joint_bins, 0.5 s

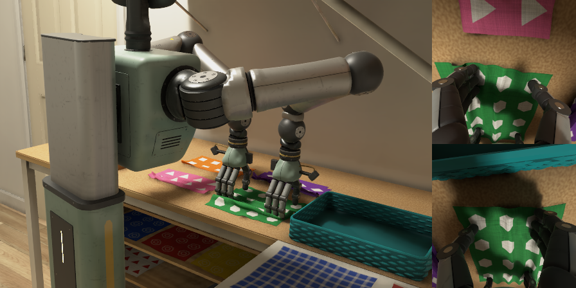R joints 106 41 -122 122 -66 0 -21, 429 -201 798, -1 0 -100, -99 -16 1, 96, tips 0 -57 146, 23 60 147, 0 57 147, -23 57 147. L joints 103 5 -113 110 -65 4 22, 403 -19 798, 0 0 -100, 99 15 0, 90, tips 0 54 146, 23 -54 147, 0 -54 147, -23 -54 147. Torso joints 647. Base. Camera -649 -1022 1373, 66 69 -28, 73 -69 3

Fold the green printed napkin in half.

128 129 128 130 128 127 129 199 128 127 128 128 128 128 128 128 128 128 128 128 128 128 128 130 128 127 130 186 128 128 128 128 128 128 128 128 128 128 128 128 128 128 128 128
